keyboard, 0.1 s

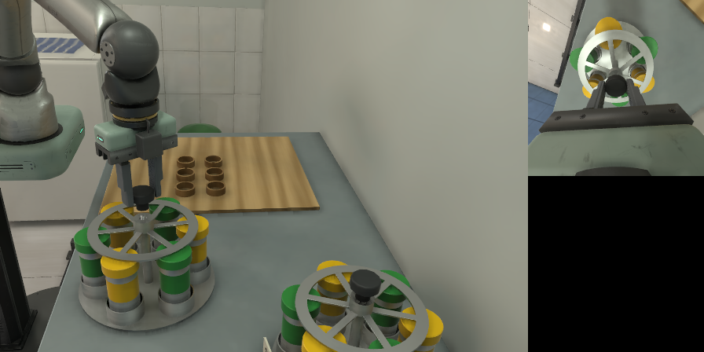R -174 382 649, 0 100 0, 74 0 68, 38. Base. Camera 1414, 2 47 88, 100 -5 0

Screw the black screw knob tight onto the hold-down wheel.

> f4 x10
